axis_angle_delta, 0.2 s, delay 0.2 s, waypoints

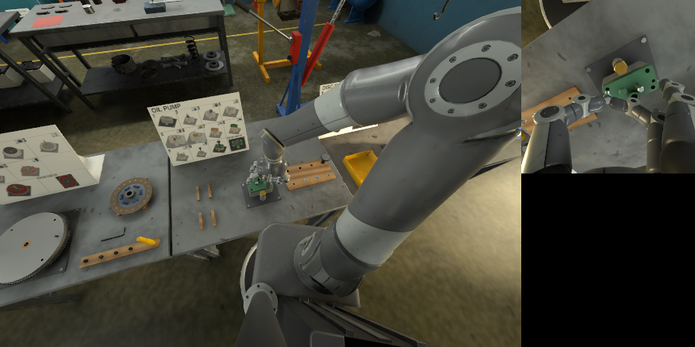R 365 172 114, 0 0 -100, 11 99 0, 5, tips 0 -16 158, 30 95 177, 0 13 161, -30 96 176. Base. Head 8 60. Camera 6 166 791, 50 7 -87, 14 -99 0

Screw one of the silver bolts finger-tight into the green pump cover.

position: -0.1 0.0 -0.9; rotation: 0.86 -0.03 -0.50 0.2; gripper: 0.0; thumb: 0.0 0.6 -0.3; index: 0.0 0.0 0.0; middle: 0.0 -0.7 -0.5; ring: 0.0 0.0 0.0
base: 0.0 0.0 0.0
head: 0.0 -0.1
